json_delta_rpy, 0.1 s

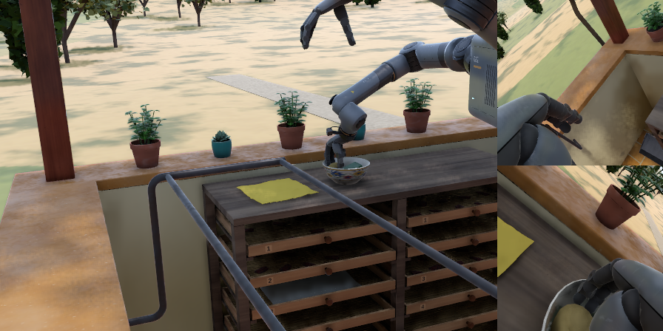R 491 -410 66, 0 -1 -100, 35 -94 1, 53, tips 17 11 123, 27 80 125, 6 81 125, -13 40 63. L 555 69 528, 0 0 -100, -100 0 0, 96, tips 17 13 122, 29 -106 123, 6 -107 125, -18 -107 121. Camera 702 1552 602, 5 -97 -26, -100 -4 -5

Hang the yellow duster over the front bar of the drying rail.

{"right": {"position": {"x": 0.1, "y": -0.1, "z": 5.4}}}
